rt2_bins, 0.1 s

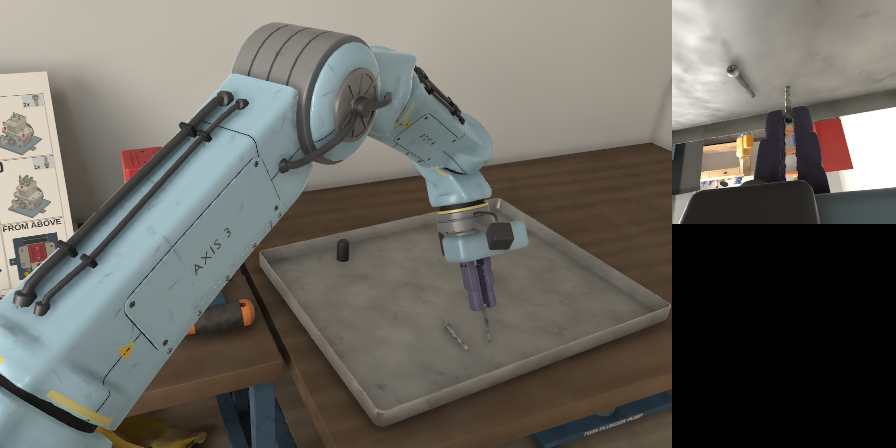R 328 -559 53, -48 -5 -88, 9 -100 1, 8. Base. Camera -201 -146 507, 81 -33 -48, -36 -93 3

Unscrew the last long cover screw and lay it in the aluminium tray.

0 132 128 123 130 110 128 255 128 128 128
